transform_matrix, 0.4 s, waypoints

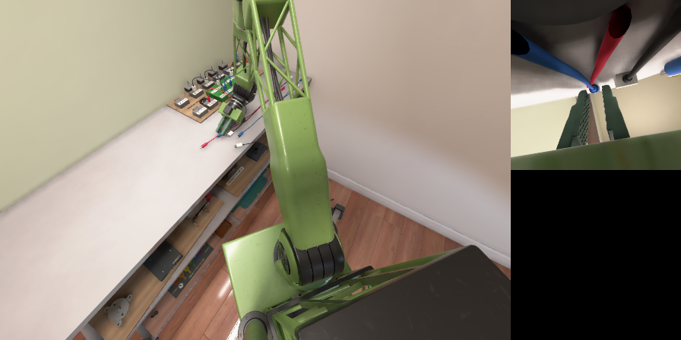R 656 116 13, -50 71 -50, -82 -58 0, 21. Base. Head -20 55. Camera 8 171 632, 53 -19 -82, -34 -94 0
matrix: 0.287 -0.817 -0.501 0.656 -0.408 -0.577 0.707 0.116 -0.867 0.001 -0.499 0.013; gripper: 0.021
base: 0.000 0.000 0.000
head: -0.343 0.967

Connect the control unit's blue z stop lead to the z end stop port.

matrix: 0.287 -0.817 -0.501 0.655 -0.408 -0.577 0.707 0.117 -0.866 0.001 -0.499 0.012; gripper: 0.000
head: -0.341 0.967
